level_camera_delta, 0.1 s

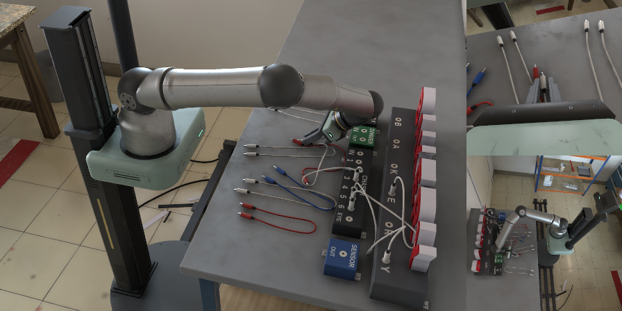R 188 925 1155, -65 71 28, 39 0 92, 17. Base. Camera 1764, -2 65 76, 100 4 0

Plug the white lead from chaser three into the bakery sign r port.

R500501500500500500499 B500500500
